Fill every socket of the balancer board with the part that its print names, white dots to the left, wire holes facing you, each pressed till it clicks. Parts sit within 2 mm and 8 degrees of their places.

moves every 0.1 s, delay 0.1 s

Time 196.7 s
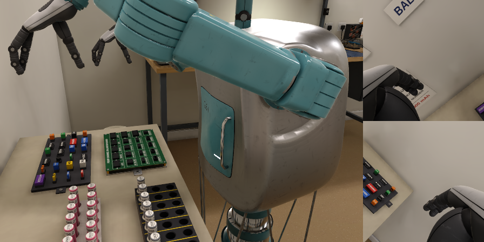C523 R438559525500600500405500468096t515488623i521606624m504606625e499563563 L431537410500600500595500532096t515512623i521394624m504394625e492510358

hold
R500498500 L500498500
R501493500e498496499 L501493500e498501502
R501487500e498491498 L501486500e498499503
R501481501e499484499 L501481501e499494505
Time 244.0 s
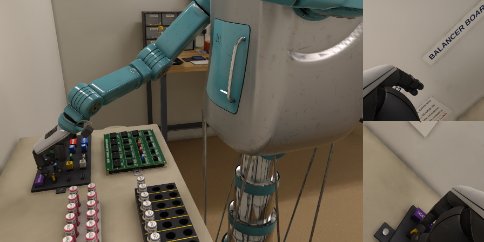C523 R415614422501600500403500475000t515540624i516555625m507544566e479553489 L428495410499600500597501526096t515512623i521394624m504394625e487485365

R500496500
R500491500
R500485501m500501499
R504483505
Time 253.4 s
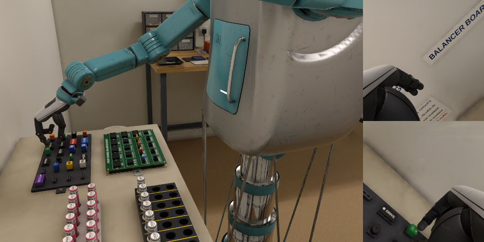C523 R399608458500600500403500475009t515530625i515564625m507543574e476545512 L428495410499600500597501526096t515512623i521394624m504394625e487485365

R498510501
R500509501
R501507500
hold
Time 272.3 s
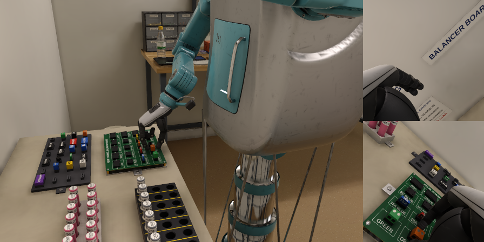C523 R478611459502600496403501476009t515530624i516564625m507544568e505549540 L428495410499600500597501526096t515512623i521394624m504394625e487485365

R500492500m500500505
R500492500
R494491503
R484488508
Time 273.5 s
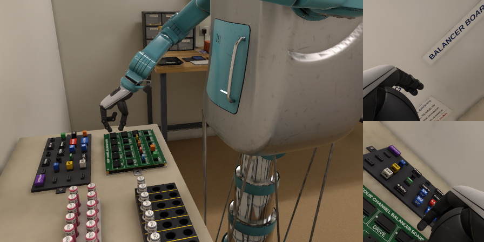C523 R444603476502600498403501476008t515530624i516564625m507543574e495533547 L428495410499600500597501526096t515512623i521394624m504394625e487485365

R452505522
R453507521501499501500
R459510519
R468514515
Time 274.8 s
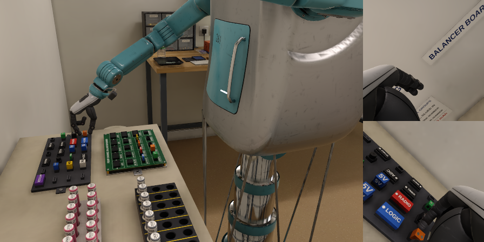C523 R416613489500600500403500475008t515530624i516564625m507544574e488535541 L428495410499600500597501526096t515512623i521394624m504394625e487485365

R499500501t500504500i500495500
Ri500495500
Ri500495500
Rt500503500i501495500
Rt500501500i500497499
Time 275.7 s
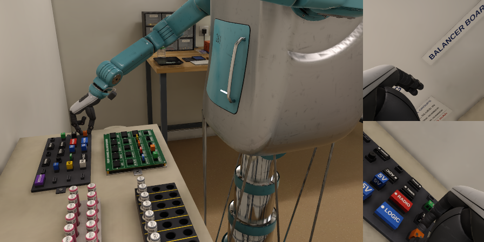C523 R416613489500600500403500475002t515533624i516557625m507544573e488535541 L428495410499600500597501526096t515512623i521394624m504394625e487485365

R500487500m500500497
R502483499500498500500m500500497
R508483497500488500500m500500497
R516485495500476500500
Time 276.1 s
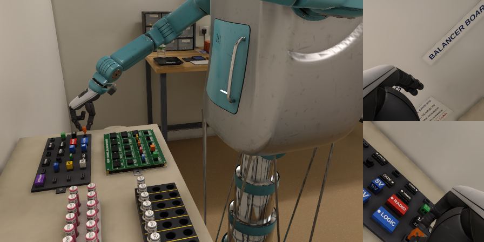C523 R416608489500600500404500474001t515534624i516558626m507544569e488532542 L428495410499600500597501526096t515512623i521394624m504394625e487485365

R521489493500468500500m500500497e499475513
R524493493500465499500e496475509
R523495493500465499500
R523496493500465499500m500500497
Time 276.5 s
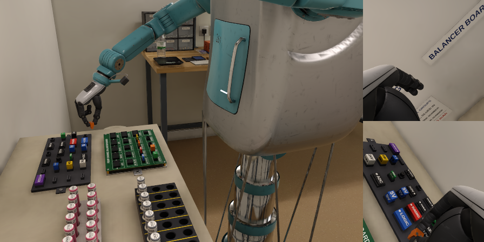C523 R424603486501600501423501436001t515534624i516558626m507544566e488523547 L428495410499600500597501526096t515512623i521394624m504394625e487485365

R523497493500464499500
R525497492499461500500
R528497490499457500500m500501499
R529498490499456499500
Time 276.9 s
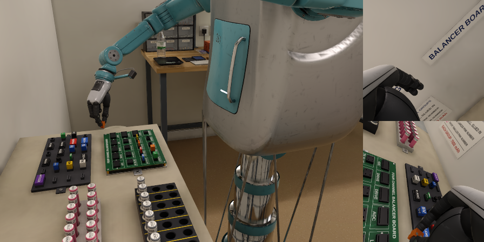C523 R435602483501600501467501405001t515534624i517557626m507544563e487520548 L428495410499600500597501526096t515512623i521394624m504394625e487485365

R529498490499456499500
R529499491500456499500
R529500491500456500500e485505484
R529501491500456500500
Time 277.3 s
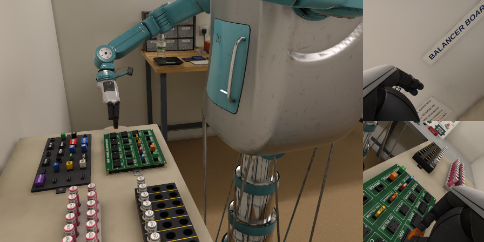C523 R447601479501600500532500405002t515534624i517557626m507545563e484524544 L428495410499600500597501526096t515512623i521394624m504394625e487485365

R529500490500456499500
R529501490500455499500
R529502490500455500500
R529504490500455500500e485506476
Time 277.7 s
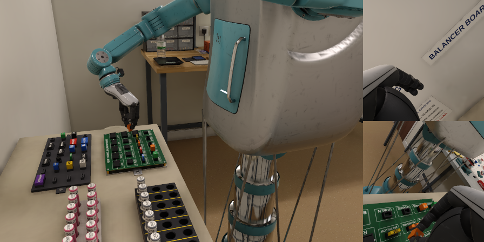C523 R460601475501600500584499445002t515534624i517557626m507545563e478526536 L428495410499600500597501526096t515512623i521394624m504394625e487485365

R529506491500456499500e485506475
R525508492500462499500
R521511493500469500500
R512511496500481500500
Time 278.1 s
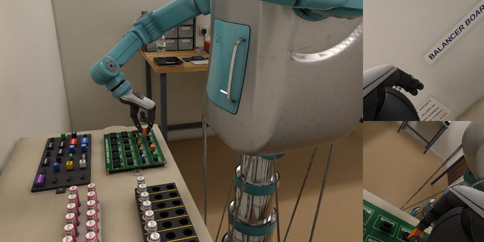C523 R472603471501600500600499506002t515534624i517557626m507545563e472530525 L428495410499600500597500526096t515512623i521394624m504394625e487485365

R505510499
R501508500
R500507500
hold
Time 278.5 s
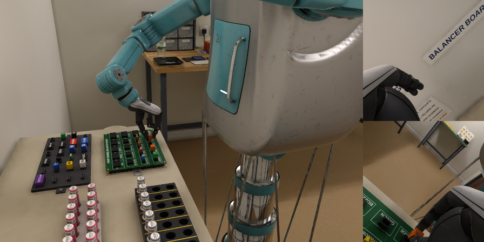C523 R475608470501600500597499523002t515534624i517557626m507545563e471532521 L428495410499600500597501526096t515512623i521394624m504394625e487485365

hold
hold
R499500500
R499501500500502501500
R500502500
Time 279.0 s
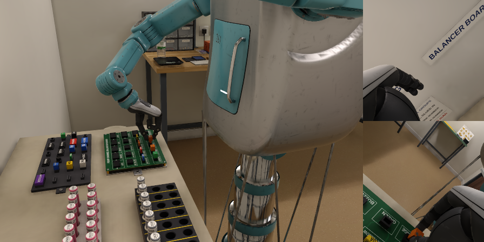C523 R475609470501600500597499523002t515534624i517558626m507545563e471533521 L428495410499600500597501526096t515512623i521394624m504394625e487485365

R500503500t502510497
R500504500
R500504500
hold
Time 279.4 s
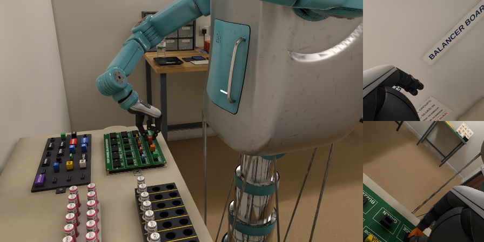C523 R475610470501600500598499521002t516535624i517558626m507545563e472533521 L428495410499600500597501526096t515512623i521394624m504394625e487485365

hold
R500503500500499501500t502513496i502487495
R500503500500498501500t503523491i504477490m500500501
R500505500500498501500t505532485i506468483
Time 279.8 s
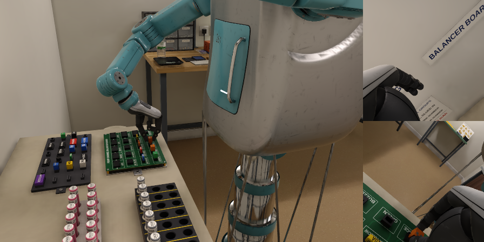C523 R475610470500600500598500522001t516535624i517557626m507545563e472533521 L428495410499600500597501526096t515512623i521394624m504394625e487485365

R500508501
R500509501i507468483
R500510501m500500499
R500510501t504531485
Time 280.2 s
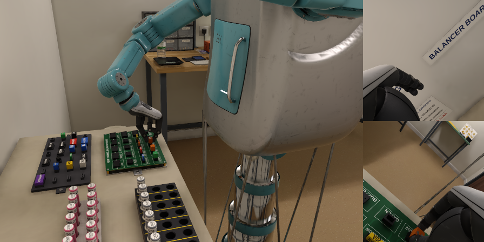C523 R475611470499600500597501523000t516536624i516557625m507545564e472534521 L428495410499600500597501526096t515512623i521394624m504394625e487485365

R500509501
R501509501
R501508501
R500504501
R500501500
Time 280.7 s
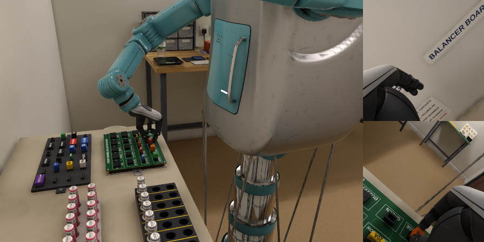C523 R475612470499600500597501523000t516536624i516557625m507545563e472534521 L428495410499600500597501526096t515512623i521394624m504394625e487485365

R500501500
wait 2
R500501500t501517494i503482493
Rt500501500i500499500
Rt500499500i500501500
Rt500498500i500501500
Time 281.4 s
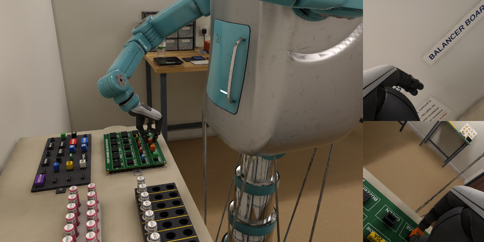C523 R475612470499600500597501523002t516535624i516558626m507545563e472534521 L428495410499600500597501526096t515512623i521394624m504394625e487485365

R500501500i500502499
Rt500498500
Rt500496500i499505500m500499504
hold
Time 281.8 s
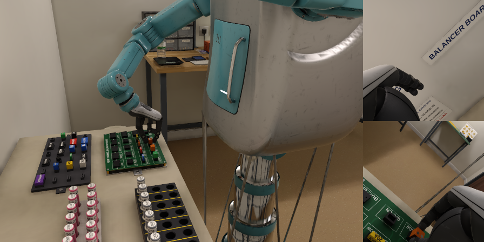C523 R475612470499600500597501523005t516532624i516560625m507545563e472534521 L428495410499600500597501526096t515512623i521394624m504394625e487485365

Rt500498500m499499508
Ri500501500
hold
R500499500m500501503
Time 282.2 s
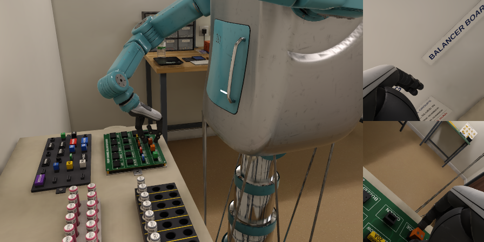C523 R475612470499600500597501523009t515530624i515565626m506543570e472534521 L428495410499600500597501526096t515512623i521394624m504394625e487485365

R500496500m500500502
R500493500m500500502
R500492500m500500502
R500492500
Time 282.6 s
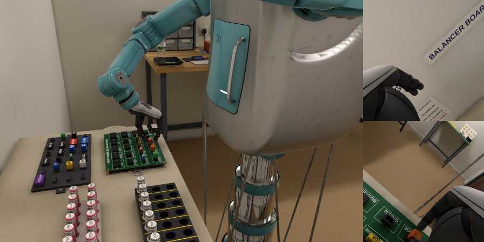C523 R475610470499600500597501524009t516530624i515564626m506543573e472534521 L428495410499600500597501526096t515512623i521394624m504394625e487485365

R494491501500507500500
R483489503500519500500
R474489505500530500500
R467492507499539500500e506489519
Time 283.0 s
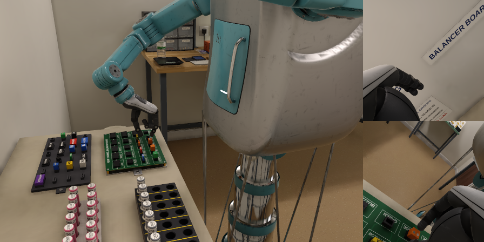C523 R470605471499600501600501505009t516530624i515564626m506544574e472531524 L428495410499600500597501526096t515512623i521394624m504394625e487485365

R463495508499543500500
R461497507499545500500
R462498507499545500500
R462499507500545500500
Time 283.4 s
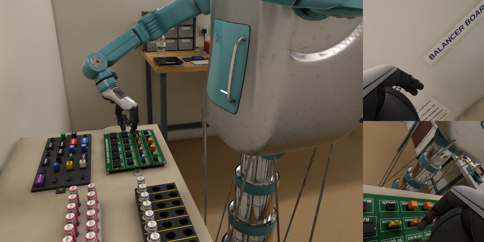C523 R452603474500600500577500436009t516530624i515564626m506544574e476528533 L428495410499600500597501526096t515512623i521394624m504394625e487485365

R463500507500544500500
R463500507500543500500e508495512
R463500507500543501500e506494511
R463501507500543501500e506495509
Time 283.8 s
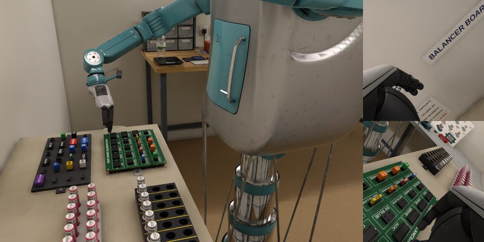C523 R438603477500600501530500405009t516530624i515564626m506544574e479527537 L428495410499600500597501526096t515512623i521394624m504394625e487485365

R464502507499543500500e505497507
R463503506500543501500e502497504
R464504506500542501500e498496501
R465503505500540501500
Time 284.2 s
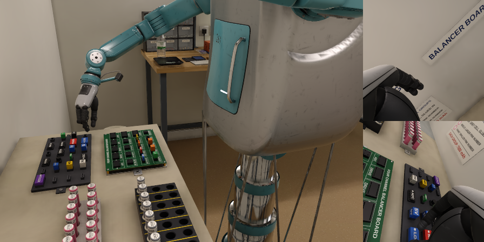C523 R422604480501600500466501406009t516530624i515564626m506544574e481525540 L428495410499600500597501526096t515512623i521394624m504394625e487485365

R468503505500538500500e495501494
R468504504500537501500e498512490
R468507505501538501500e498519486
R470510505501536501500
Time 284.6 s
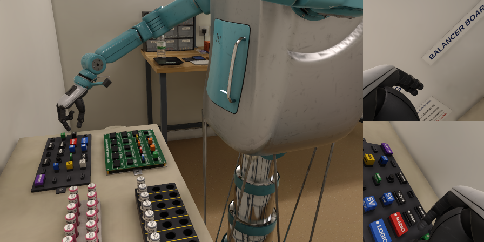C523 R408606483501600499420500440009t516530624i515564626m506544574e479526537 L428495410499600500597501526096t515512623i521394624m504394625e487485365

R473513504501532501500
R482513502501520501500
R494511501501508500500
R499509500
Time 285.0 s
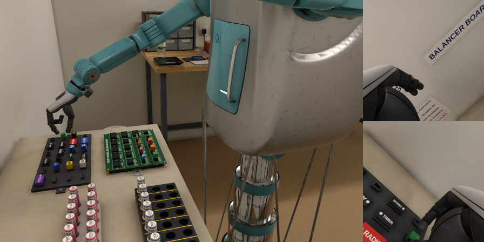C523 R398611484501600499403500475009t516530624i515564626m506544574e477534529 L428495410499600500597501526096t515512623i521394624m504394625e487485365

R500508500
hold
R501502499
hold
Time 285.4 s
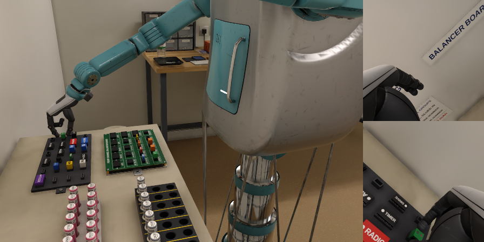C523 R398613484501600500403501475009t516530624i515564626m506544574e477535528 L428495410499600500597501526096t515512623i521394624m504394625e487485365

hold
Ri500498500
R500500501t500504500i501494500
hold
Ri501494500
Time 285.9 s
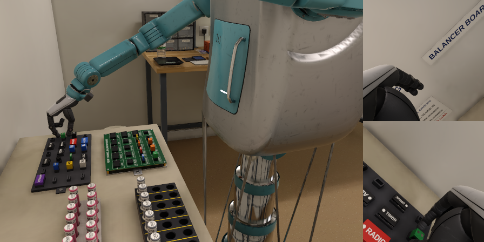C523 R398613485501600500403501475006t516531624i516561626m506544574e477535528 L428495410499600500597501526096t515512623i521394624m504394625e487485365

Rt499503500i500494500
Rt500499500i500498499
Rt500503499i500495498
Rt501507498i502492497m500500497
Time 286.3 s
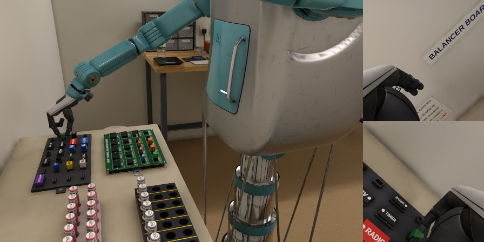C523 R398613485501600500403500475004t515532624i516558626m506544574e477535528 L428495410499600500597501526096t515512623i521394624m504394625e487485365

R500498500t501511497i502490497
R500494500m500500497
R500488500m500500497
R502484499i501490496m500500497
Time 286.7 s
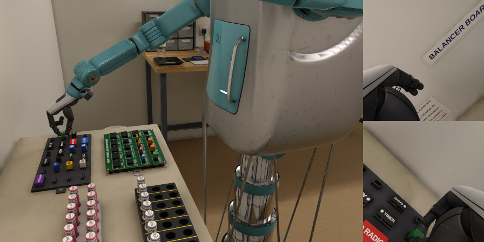C523 R398611485501600500403501475002t516534624i517557626m506544571e477535528 L428495410499600500597501526096t515512623i521394624m504394625e487485365

R510483499m500500497
R521484499t501510497m500500497
R534488499
R544490499m500500497
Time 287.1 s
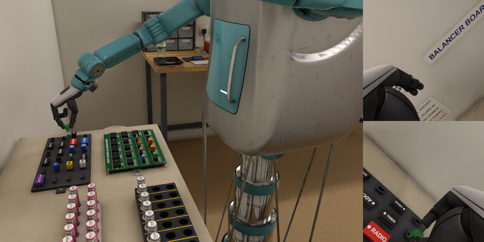C523 R405604484500600500403500475002t516534624i516557625m506544567e479532534 L428495410499600500597500526096t515512623i521394624m504394625e487485365

R548493499500501500500
R549495498m500500497
R548497497500500500500e518490519
R548498498
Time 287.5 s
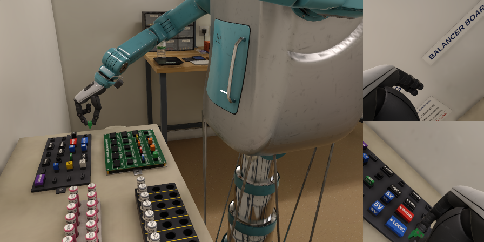C523 R425601484500600500403500476002t516534624i516557625m506544564e489529545 L428495410499600500597500526096t515512623i521394624m504394625e487485365

R548499499m500501498
R549500499500500500500
R548501498
R548502497
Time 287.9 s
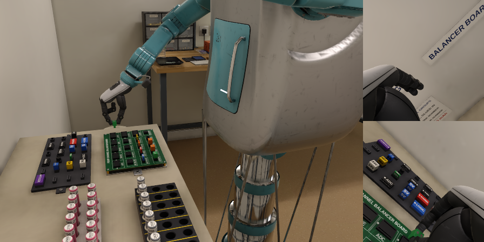C523 R446601483499600500403499476002t516534624i516557625m507545562e496526551 L428495410499600500597500526096t515512623i521394624m504394625e487485365

R548504498500501499500
R547506498
R538509498
R528512499500500500500
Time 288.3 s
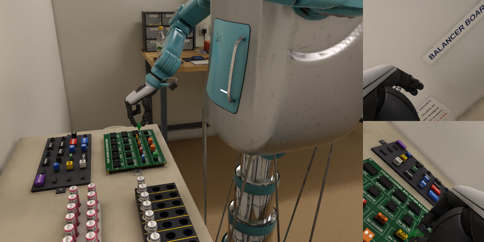C523 R467603482499600500403499477002t516534624i516557625m507545562e503526555 L428495410499600500597500526096t515512623i521394624m504394625e487485365

R515512499
R505510500
R500508500
R499506500
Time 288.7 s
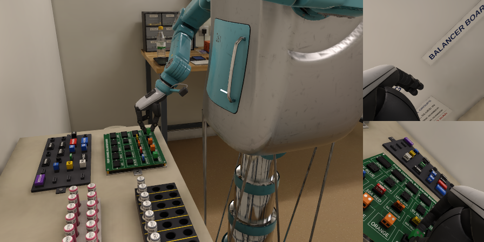C523 R472607482499600500403499477002t516534624i516557625m507545562e505529554 L428495410499600500597501526096t515512623i521394624m504394625e487485365

R500504500
hold
R500500500
hold
R499500500
R498500500500499497500e494496500
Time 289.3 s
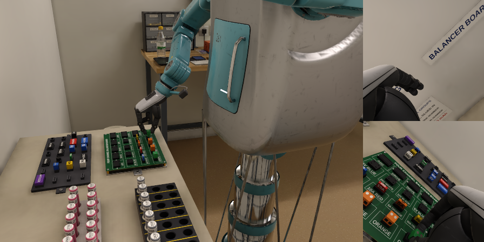C523 R472609482499600500403499477002t516534624i516557625m507545562e506530554 L428495410499600500597501526096t515512623i521394624m504394625e487485365

R498500499500498494500
R498501500500498495500
R499502500
R500503500
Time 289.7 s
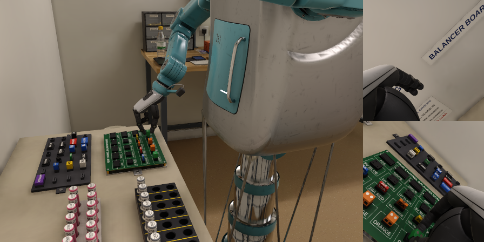C523 R472609482505600500403505475002t516534624i516557625m507545562e503528554 L428495410499600500597501526096t515512623i521394624m504394625e487485365

R501504500
R501503500
hold
hold
